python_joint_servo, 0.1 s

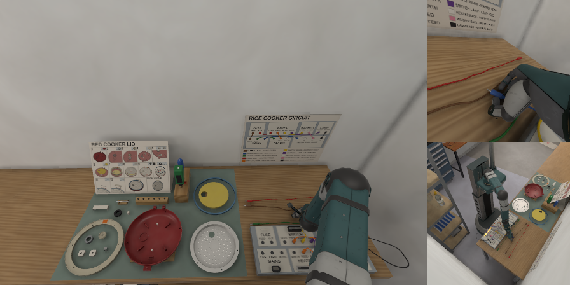R joints 23 76 96 -35 36, 597 -195 -1, 32 25 -91, 62 -78 0, 11, tips 17 28 107, 17 66 108, 6 43 74. Torso joints 800. Base. Camera 24 182 959, 74 8 -66, 10 -99 0
arm.servo_j([0.404, 1.328, 1.675, -0.613, 0.633])
arm.gripper.move(0.011)
arm.move_thumb(0.017, 0.028, 0.107)
arm.move_index(0.017, 0.066, 0.108)
arm.move_middle(0.006, 0.043, 0.074)
torso.move(0.800)
base.move(0.000, 0.000, 0.000)

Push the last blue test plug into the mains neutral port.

arm.servo_j([0.404, 1.327, 1.676, -0.614, 0.633])
arm.gripper.move(0.005)
arm.move_thumb(0.017, 0.033, 0.107)
arm.move_index(0.017, 0.061, 0.108)
arm.move_middle(0.006, 0.043, 0.075)
base.move(0.000, 0.000, 0.001)
